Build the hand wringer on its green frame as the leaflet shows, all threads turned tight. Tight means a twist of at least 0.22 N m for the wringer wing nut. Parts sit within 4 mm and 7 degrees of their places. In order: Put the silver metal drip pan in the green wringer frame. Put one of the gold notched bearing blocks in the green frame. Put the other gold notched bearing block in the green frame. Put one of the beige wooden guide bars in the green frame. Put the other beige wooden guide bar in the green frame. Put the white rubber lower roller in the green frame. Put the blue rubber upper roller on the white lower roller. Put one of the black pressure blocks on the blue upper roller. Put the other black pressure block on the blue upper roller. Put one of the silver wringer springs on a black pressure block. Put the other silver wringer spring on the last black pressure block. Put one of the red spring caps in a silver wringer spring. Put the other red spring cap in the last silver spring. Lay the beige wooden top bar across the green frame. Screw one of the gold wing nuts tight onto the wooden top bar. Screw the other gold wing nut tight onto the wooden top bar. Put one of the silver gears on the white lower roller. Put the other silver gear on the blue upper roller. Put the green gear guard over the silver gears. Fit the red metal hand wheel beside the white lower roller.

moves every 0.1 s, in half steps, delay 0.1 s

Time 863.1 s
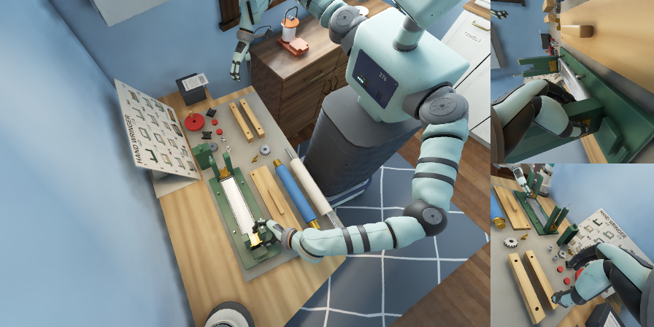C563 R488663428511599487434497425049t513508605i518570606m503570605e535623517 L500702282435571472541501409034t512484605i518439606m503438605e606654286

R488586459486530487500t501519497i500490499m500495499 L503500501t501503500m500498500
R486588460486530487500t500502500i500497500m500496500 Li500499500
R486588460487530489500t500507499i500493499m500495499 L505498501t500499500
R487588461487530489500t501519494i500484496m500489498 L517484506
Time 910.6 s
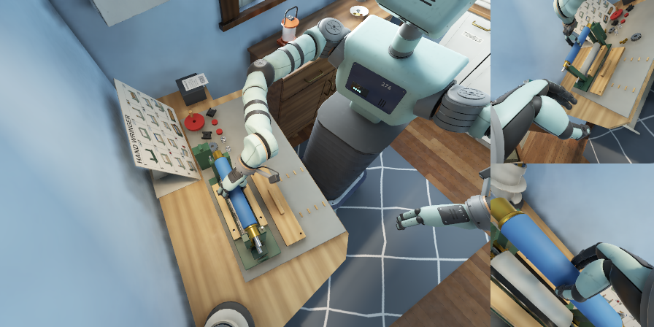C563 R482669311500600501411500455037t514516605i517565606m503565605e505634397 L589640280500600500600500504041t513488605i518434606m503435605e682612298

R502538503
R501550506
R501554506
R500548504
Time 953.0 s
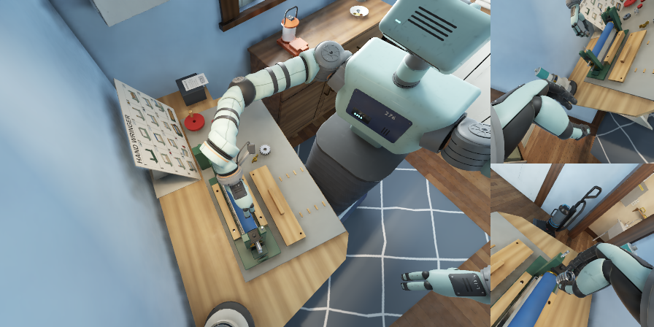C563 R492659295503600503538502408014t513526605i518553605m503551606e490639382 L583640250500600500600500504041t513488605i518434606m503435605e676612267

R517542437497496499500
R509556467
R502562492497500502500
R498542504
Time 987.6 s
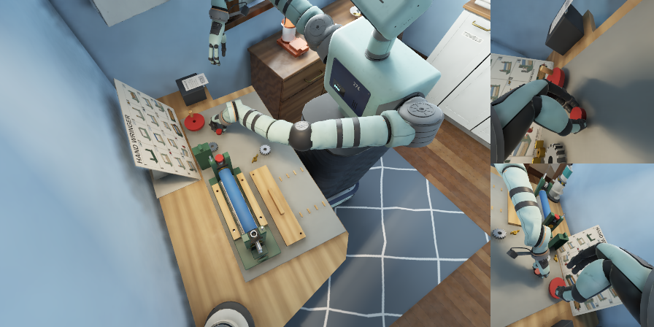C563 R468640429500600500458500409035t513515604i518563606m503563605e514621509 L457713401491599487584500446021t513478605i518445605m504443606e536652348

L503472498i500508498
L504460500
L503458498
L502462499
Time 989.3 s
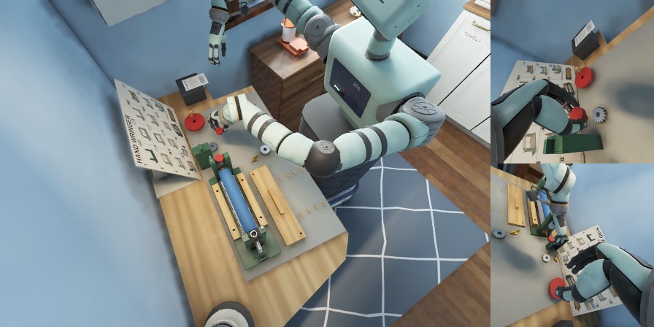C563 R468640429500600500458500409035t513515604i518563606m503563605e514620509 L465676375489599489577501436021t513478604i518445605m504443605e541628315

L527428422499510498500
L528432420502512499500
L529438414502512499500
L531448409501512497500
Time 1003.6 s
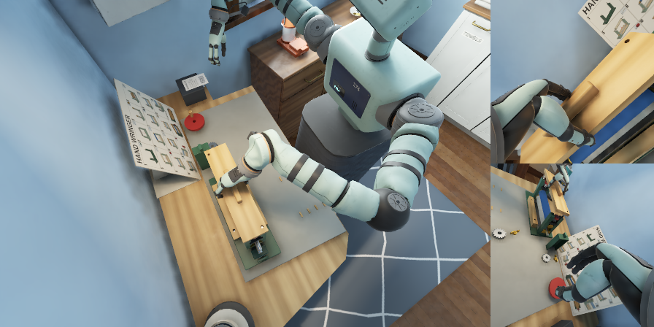C563 R468640429500600500458501409035t513515604i518563606m503563605e514621509 L481662312500600499591501542071t512501605i518417606m504417605e567626284

hold
hold
L503500498
L503502498
L503506498
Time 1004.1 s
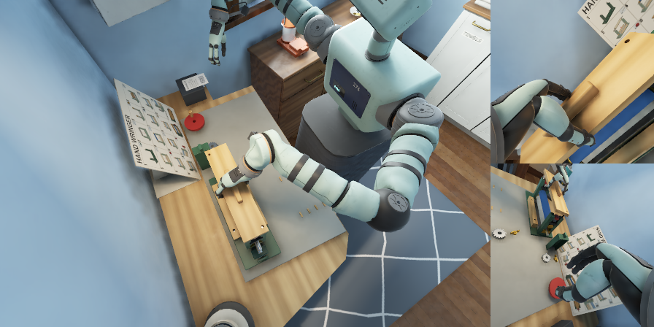C563 R468640429500600500458500409035t513515604i518563606m503563605e514621509 L482662312500600499591501542071t512501605i518417606m504417605e568626284

L502508499
hold
hold
L504500500
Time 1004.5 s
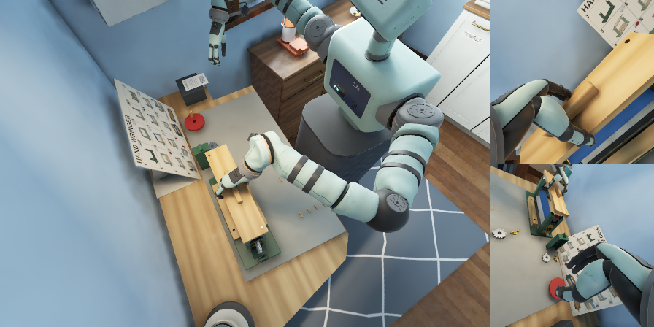C563 R468640429500600500458501409035t513515604i518563606m503563605e514621509 L481663312500600499591501542071t512501605i518417606m504417605e568627284

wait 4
L504498500
Lt502477500i499514502m500508501
hold
hold
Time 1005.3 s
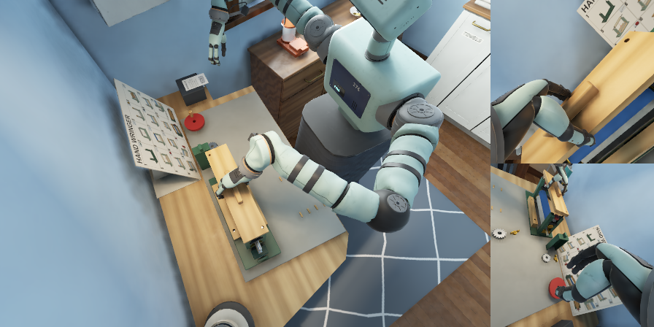C563 R468640429500600500458500409035t513515604i518563606m503563605e514621509 L482663312500600499591501542071t512501605i518417606m504417605e568627283

L502516499497500499500
L502530499
L502530499
L503522501
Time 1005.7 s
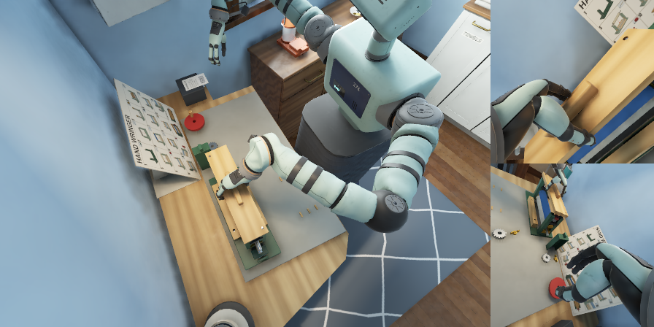C563 R468640429500600500458500409035t513515604i518563606m503563605e514621509 L481666312500600498591501541071t513501605i518417606m504417606e567628283

L503512501
hold
hold
hold
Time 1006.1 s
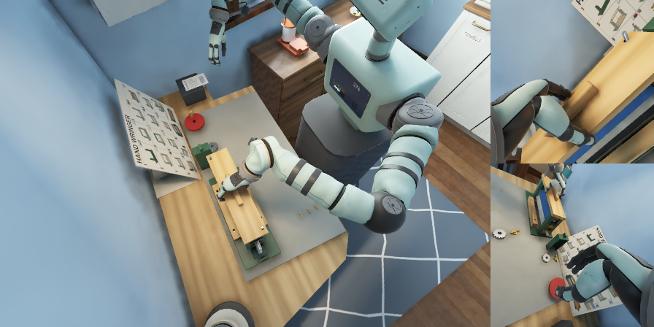C563 R468640429500600500458500409035t513515604i518563606m503563605e514621509 L481669312500600498591501542071t513501605i518417606m504417606e567630283

L504504500t500489501i500507501m500504500
Lt501500500i501500500m501500500
Lt500501500i500499500m500499500
Lt500501500i500499500m500498500
Lt500502500i500499500m500498500
Lt500502500i500499500m500497500
L502502499t500502500i500499500
Lm500500501
Lm500501500
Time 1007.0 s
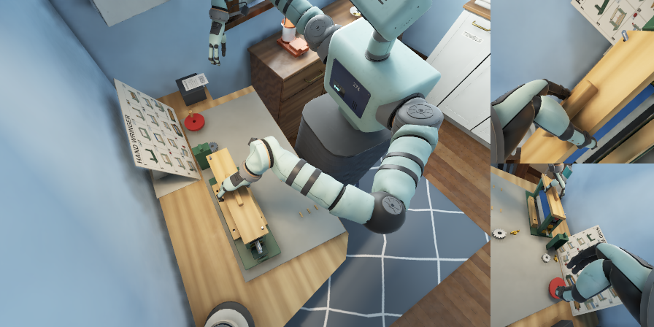C563 R468640429500600500458500409035t513515604i518563606m503563605e514621509 L481670312500600498591501542080t513505605i518412605m504413606e567630283

hold
L503490501
L504468500i499501500
L503452498t500502500i500501500
L503446501
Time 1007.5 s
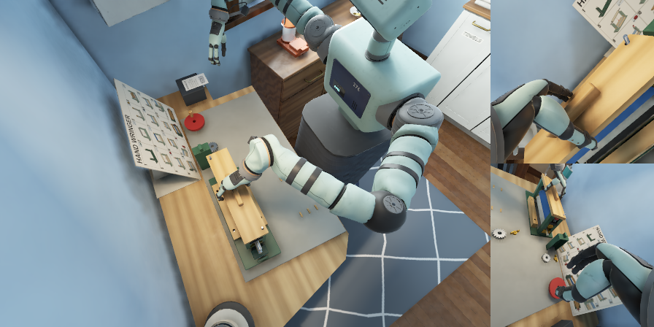C563 R468640429500600500458501409035t513515604i518563606m503563605e514621509 L481666312500600498591501542079t513505605i518413605m504414606e567628284

L506446510500506500500t500502500m500499500
L511450524500516500500t500501500
L516458539500524500500t500494500i500507500m500504499
L521470553500530500500t500488500i500513500m500510499
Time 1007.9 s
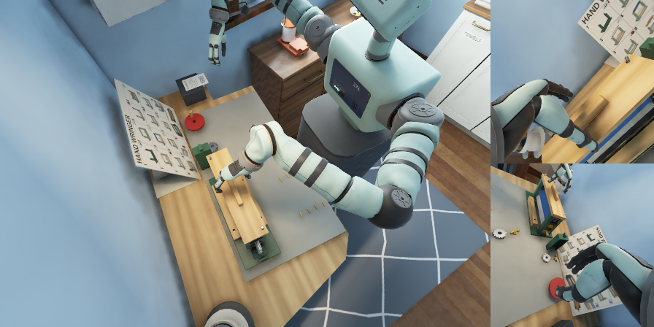C563 R468640429500600500458500409035t513515604i518563606m503563605e514621509 L482654315500600498593501536081t513508604i518414605m504413606e567623285

L522486559502534499500t500488500i500513500m500511499
L523494561502534499500t500490500i500512500m500512500
L522506559502534499500t500489500i500513500m500512500
L523518561503534501500t500487500i500513500m500512500
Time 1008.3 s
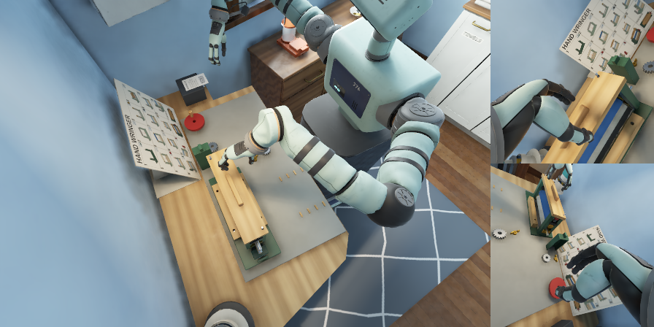C563 R468640429500600500458500409035t513515604i518563606m503563605e514621509 L486650328500600498599500512057t513495605i518428605m504425605e567621285

L523536561503536501500t500488500i500510500m500512500
L522554559502536499500t500491500i500505500m500507500
L520570555502532499500t500497500i500502500m500504500
L519582554500530500500t500501500m499500500
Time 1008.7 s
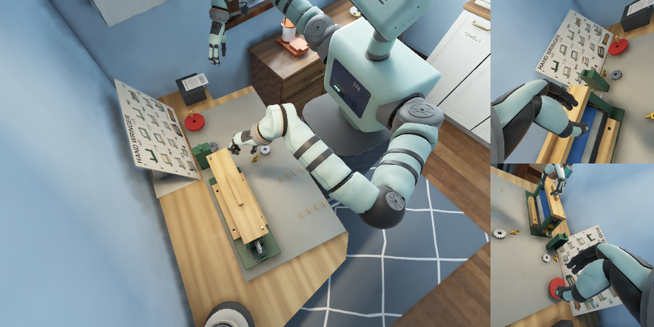C563 R468640429500600500458500409035t513515604i518563606m503563605e514621509 L491657341500600499599500485031t513482605i518440605m504438605e565628285

L519588549501528502500t500495499i500505500m500502500
L518590543503526501500t500498500i500501500
L517592541502524499500t500493499i500503500
L516590539500524500500t500501500i500498500
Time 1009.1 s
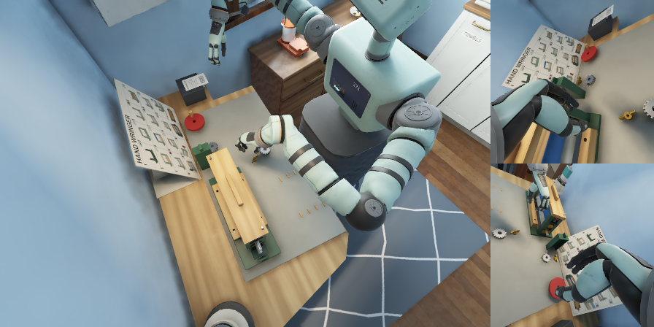C563 R468640429500600500458500409035t513515604i518563606m503563605e514621509 L494676353499600500593501464025t513479604i518443605m504440605e562641286

L515590538500522500500
L515590535503520501500
L513582527501516502500
L509568516501510502500
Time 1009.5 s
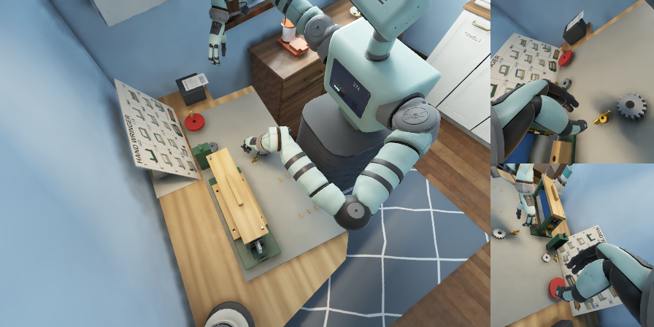C563 R468640429500600500458500409035t513515604i518563606m503563605e514621509 L497696362500600500585500448026t513480604i518442605m504441605e561656290

L505548509500506500500
L504522502
hold
hold
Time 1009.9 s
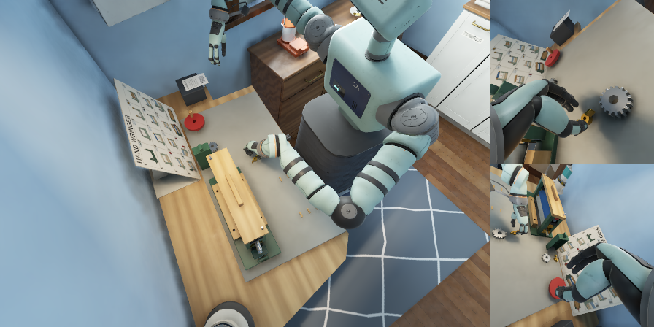C563 R468640429500600500458500409035t513515604i518563606m503563605e514621509 L498706364500600500582500443026t513480604i518441605m504441605e562663292

hold
L502516499
L501532502
L503532501
L503526498
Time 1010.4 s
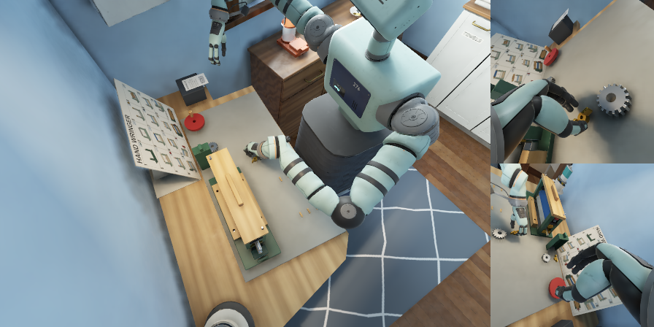C563 R468640429500600500458500409035t513515604i518563606m503563605e514621509 L497710364499600500583500444026t513480604i518441605m504441605e562665293

L502514499
hold
hold
Lt500498500i500502500m500502500
Lt500495500i500505500m500504500
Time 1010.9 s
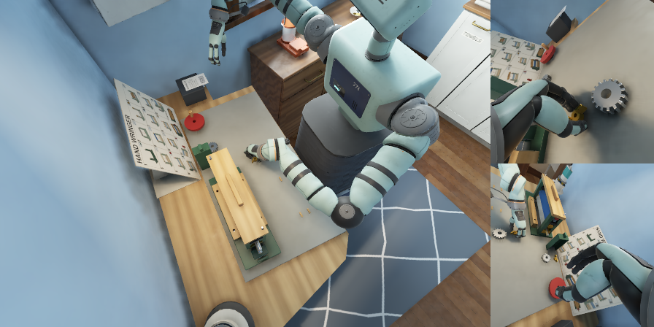C563 R468640429500600500458500409035t513515604i518563606m503563605e514621509 L497713364499600500583500444026t513480604i518441605m504441605e563667293

Lm500504500
Lt500496500i500505500m500504500
Lt500496500i500505500m500504500
Li500505500m500504500
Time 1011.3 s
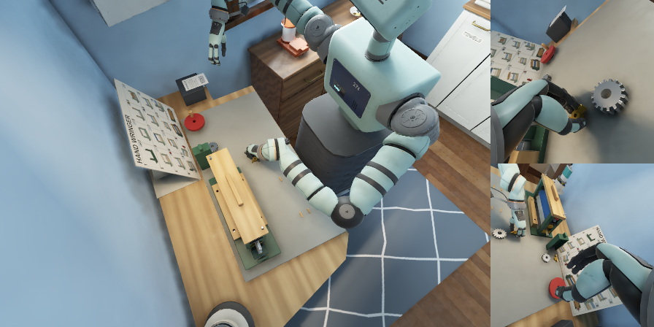C563 R468640429500600500458500409035t513515604i518563606m503563605e514621509 L497713364499600500583500444017t513475604i518447605m504445605e563667293

Lt500496500i500505500m500504500
Lt500501500
Lt500494498i500503498m500501499
Lt501488496i499507497m500503498
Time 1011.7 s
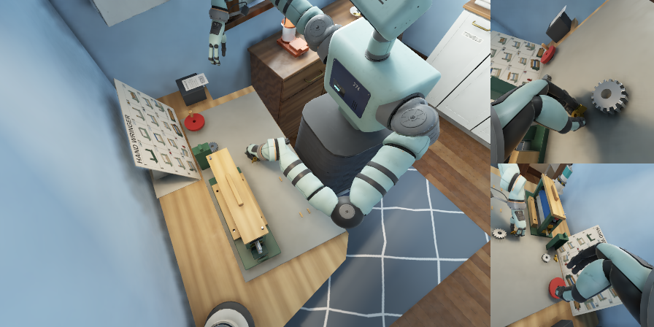C563 R468640429500600500458500409035t513515604i518563606m503563605e514621509 L497713364499600500583500444013t513475605i518451606m504448605e563667293

Lt502482494i499509496m500504498
L502496499
L502486499i500509497m500506498
L502472499i500510496
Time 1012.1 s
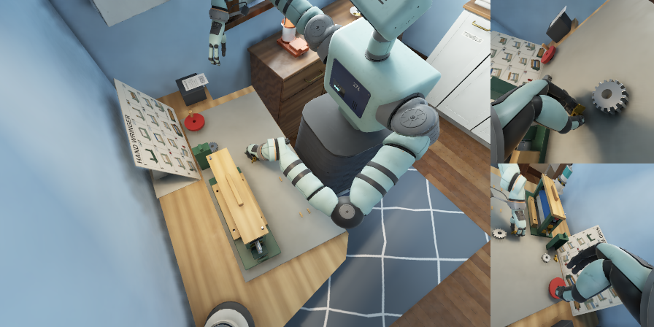C563 R468640429500600500458500409035t513515604i518563606m503563605e514621509 L497712364499600500583500444009t513471604i517451605m504448605e563667293

L503462498t501485494m500507497
L504460500t501484494i499510496
L503462501t501483494
L502478499t501484494m501508497
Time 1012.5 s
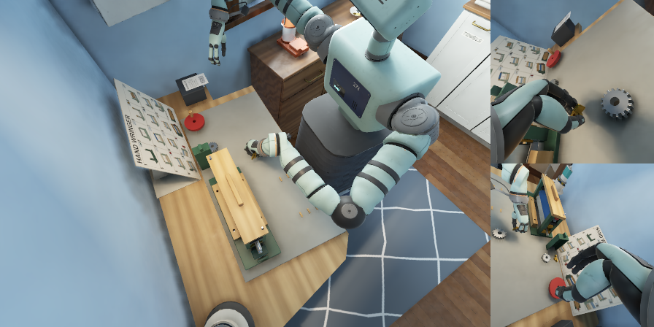C563 R468640429500600500458500409035t513515604i518563606m503563605e514621509 L498704364499600500583501444008t513471604i518452604m503448605e562662292

hold
hold
hold
L504472479501498502500
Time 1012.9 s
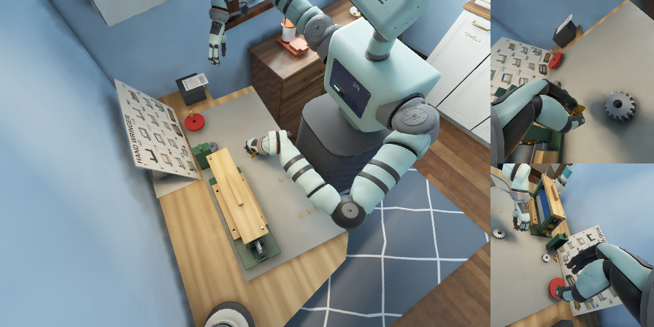C563 R468640429500600500458500409035t513515604i518563606m503563605e514621509 L497702364499600500583500444008t513471604i518452604m504448605e561660292

L505440456501496502500
L507426443500496500500
L507418440500496500500
L506414439500494500500
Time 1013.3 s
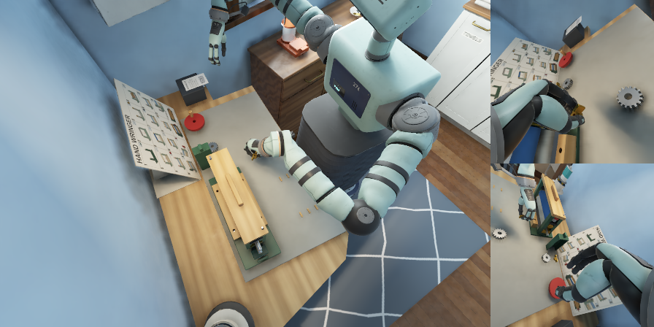C563 R468640429500600500458500409035t513515604i518563606m503563605e514621509 L498688355499600500584501446008t513471604i518452604m504448605e565652286

L505416437498494501500
L505416437498494501500
L504414435500494500500
L506416434500494500500
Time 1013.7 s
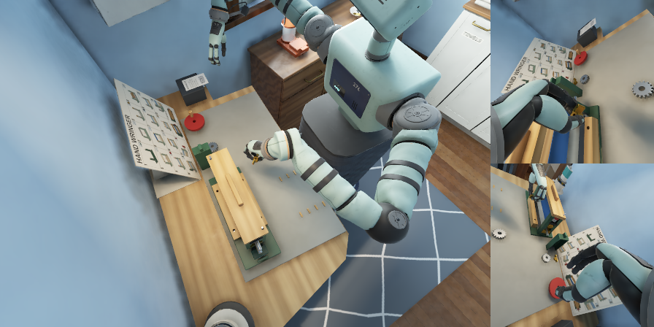C563 R468640429500600500458500409035t513515604i518563606m503563605e514621509 L499669341498600500587502450008t513471604i518452604m504448605e573639279

L507422432498494501500
L506436423498494501500
L508454413500492500500
L509476403500490500500
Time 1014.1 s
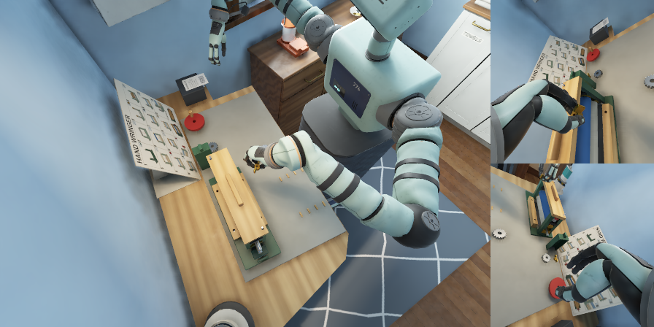C563 R468640429500600500458500409035t513515604i518563606m503563605e514621509 L500653324497600499589502454008t513471604i518452604m504448605e581629276

L508496397498490501500
L508504394498490501500
L508504394498490501500
L507508399498490501500
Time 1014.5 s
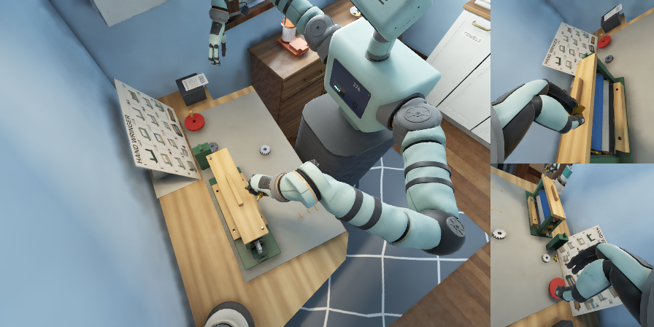C563 R468640429500600500458500409035t513515604i518563606m503563605e514621509 L502651301496600499592503461008t513471604i518452604m504448605e591629273

L506518409499492503500
L506536439498494501500
L504548470
L502534492498498501500t501484494i499509497m500509496
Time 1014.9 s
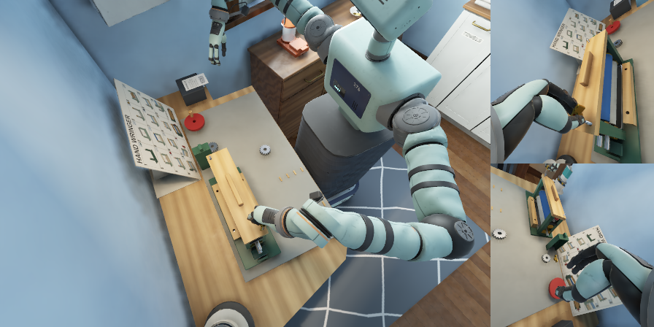C563 R468640428500600500458500409035t513515604i518563606m503563605e514621509 L503657284496600499594503466008t513471604i518452604m504448605e597632271

L503512501
hold
hold
hold
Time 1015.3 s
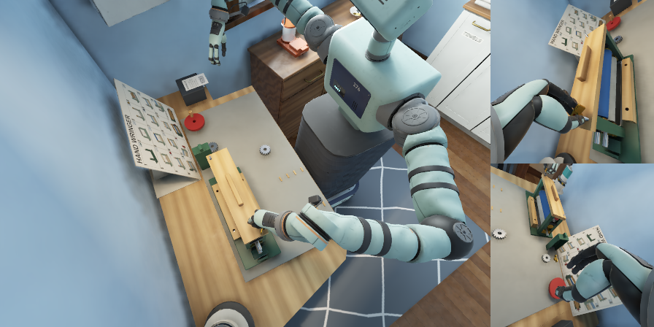C563 R468640429500600500458500409035t513515604i518563606m503563605e514621509 L503659284496600498594504466008t513471604i518452605m503448605e598633271

hold
L501502502
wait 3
L501504502500502496500
L498508501500504493500
L498512501501502495500
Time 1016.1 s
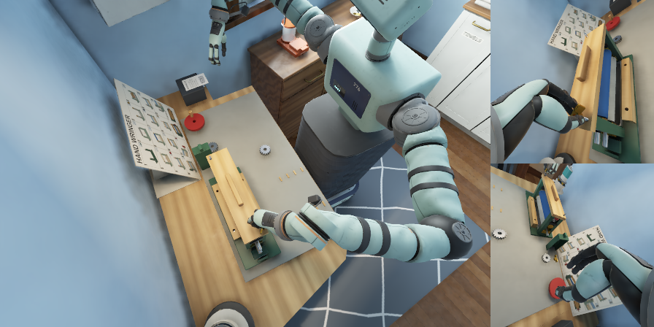C563 R469640429500600500458500409035t513515604i518563606m503563605e514621509 L503660284497600498594502466008t513471604i518452605m503448605e596633271

L500512500501500497500
L503512501
L503512501
L503508501500500500500
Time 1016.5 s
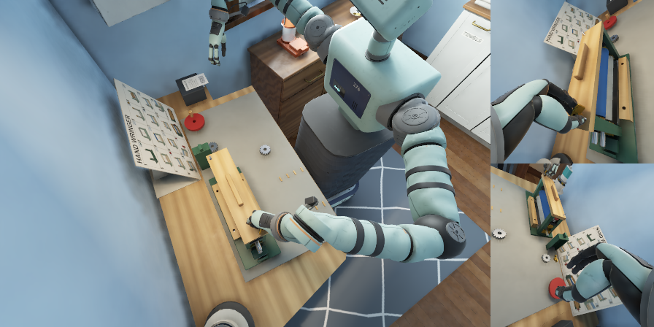C563 R468640429500600500458500409035t513515604i518563606m503563605e514621509 L502662284500600499594500465008t513471604i518452605m503448605e595634271

hold
hold
hold
L503508501499502498500
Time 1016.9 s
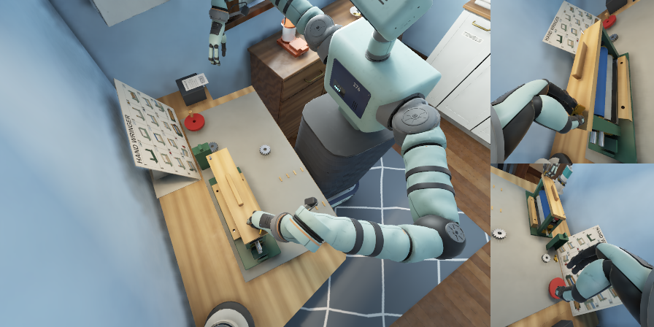C563 R468640429500600500458501409035t513515604i518563606m503563605e514621509 L502663284500600499594499465008t513471604i518452605m503448605e595635271

L501516502499504498500
L500512500499512498500
L502506499500520500500
L502506499500526500500t499483494i499508497m501508496
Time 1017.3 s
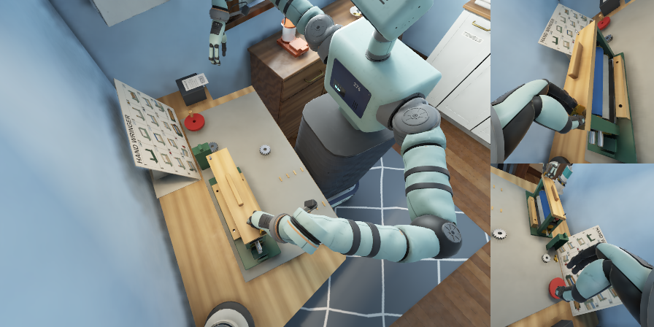C563 R469640429500600500458500409035t513515604i518563606m503563605e514621509 L502664284501600498591498458008t514472604i518453605m503449605e594636271

L502506499500530500500
L503504498500530500500
L503504498499526498500
L502506499499514498500
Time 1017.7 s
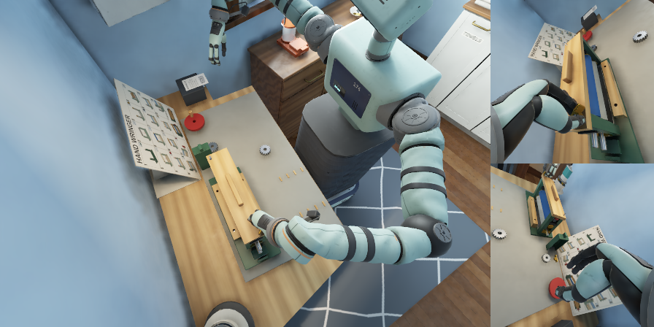C563 R468640429500600500458500409035t513515604i518563606m503563605e514621509 L502664284501600498580498440008t514472604i517453605m504449604e591637272

L502506499500504500500
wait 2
L502504499t498491497i500504498m500504498
Lt499500500i500501500m500501500
L502502499t500501500i500499500m500499500
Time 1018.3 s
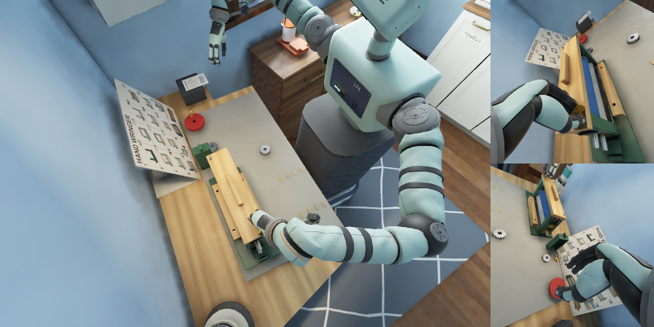C563 R468640429500600500458500409035t513515604i518563606m503563605e514621509 L502664284501600498577498437009t514472604i518452605m504449604e589638273

L502498499t500501500i500498500m500498500
L501492497503500501500t500502500i500498500m500498500
L499488494504500502500t500502500i500497500m500497500
L495490496t499508500i500489500m500491501
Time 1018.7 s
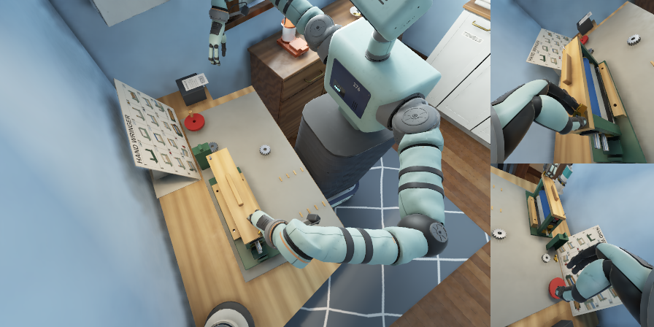C563 R468640429500600500458500409035t513515604i518563606m503563605e514621509 L502663283500600499577499437014t514475605i518449605m504447604e589637273

L491496500t499513500i499482500m500487501
L485500502500492500500t499511500i500486500m500490501
L479500500500484500500i500493500
L477500500500482500500t499502500
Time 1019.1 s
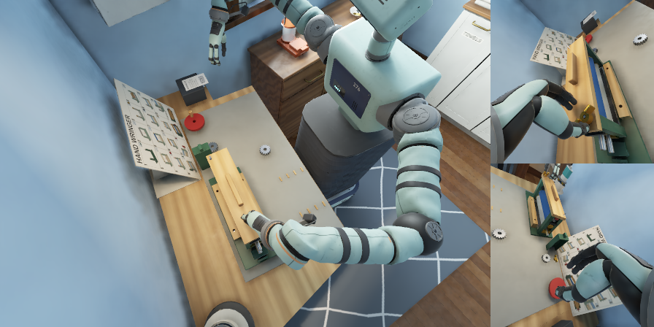C563 R468640428500600500458501409035t513515604i518563606m503563605e514621509 L499662283500600500580500440039t513486605i517434605m504436605e587637273

L479502500501482502500m500499500
L483502503499482503500
L483502507498482501500
L485502511500482500500
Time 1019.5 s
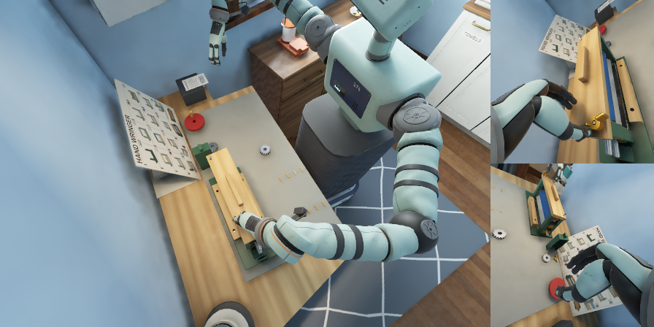C563 R469640428500600500458500409035t513515604i518563606m503563605e514621509 L494662283500600500588500452044t513491605i518434605m504434605e584637274

L487502514500482500500t499494499
L492502518500482500500t500493499
L500502521500484500500t502492499
L509500520501482502500t503493500
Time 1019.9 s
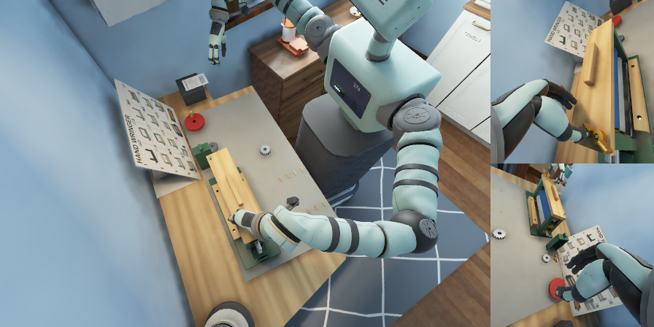C563 R468640428500600501458501409035t513515604i518563606m503563605e514621509 L492662285501600500593499464043t509489604i518434605m504434605e584636274

L514500517501482502500t504494500
L519500512500482500500t505496500e514478497
L522502506500482500500t505499500
L522502499500482500500t505502501
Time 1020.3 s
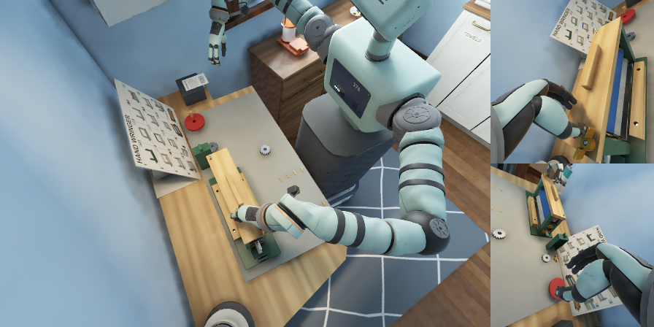C563 R468640429500600500458500409035t513515604i518563606m503563605e514620509 L494662288500600500597500478034t511481604i518434605m504434605e587633273

L521504493500482500500t504505501
L520504486500482500500t503506501
L518504483500482500500t502508501
L515502478500482500500t501509501
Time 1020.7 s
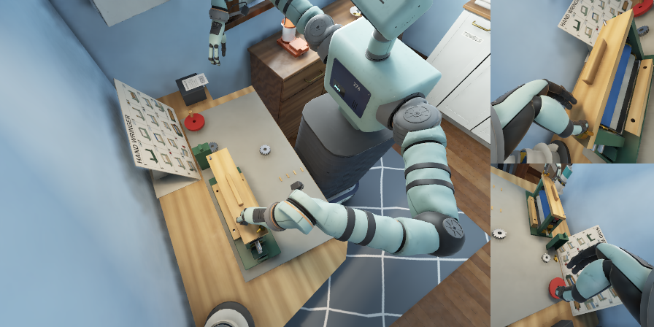C563 R468640429500600500458500409035t513515604i518563606m503563605e514620509 L498662286500600500600500491034t516480604i518434605m504434605e592631272

L508502474500482500500t499509501
L503502473500482500500t497508500
L498502476500482500500t495507500
L493502479500484500500t494505500
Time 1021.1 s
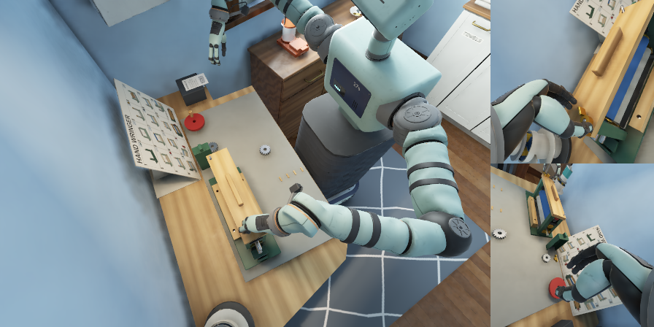C563 R468640429500600500458500409035t513515604i518563606m503563605e514620509 L499662281500600500600500506042t518488605i518434605m504434605e595630272

L487502482500488500500t493502500
L484502488498494501500t492499500
L482502497t493496499
L481502504t494494499
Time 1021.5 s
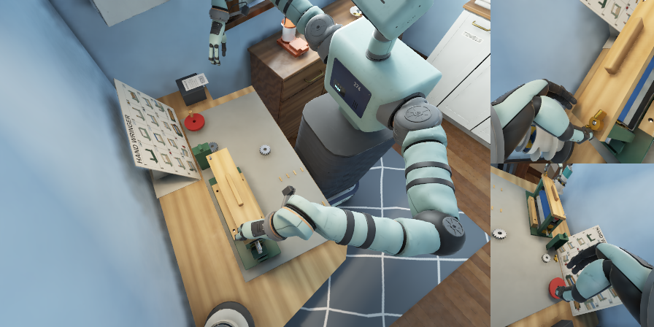C563 R469640429500600500458500409035t513515604i518563606m503563605e514621509 L496662278500600500599500513048t513495605i518434605m504434605e592630272

L483502510t497492499
L487502514t499491500
L490500519t501491500
L497500523t503491500
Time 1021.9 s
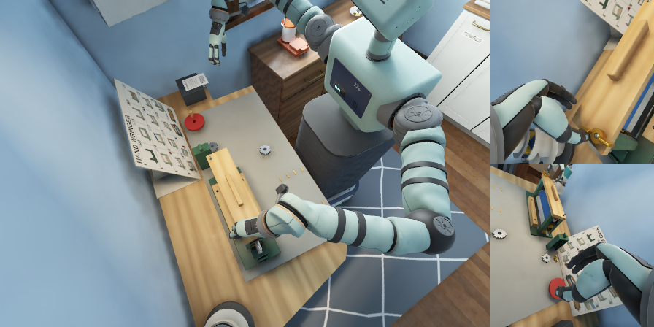C563 R468640428500600500458501409035t513515604i518563606m503563605e514621509 L492662280500600500599500513045t507492604i518434605m504434605e588631273

L501502522t505491500
L507502521t507493500
L513502523t508495500
L517502518t508498501
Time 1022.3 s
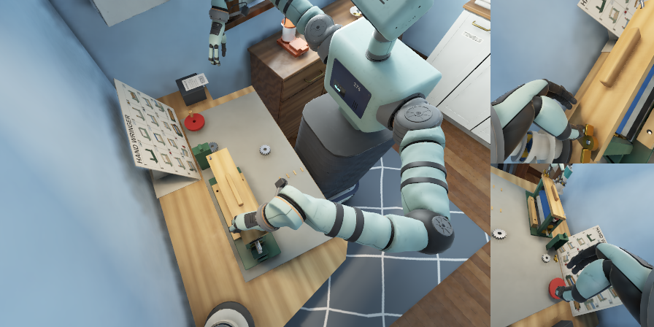C563 R468640428500600500458501409035t513515604i518563606m503563605e514620509 L492662284500600500599500513035t508482603i518434605m504434605e587630274

L521502513t508502501
L524502505t506505501
L524502498t504507501
L521502493t502508501
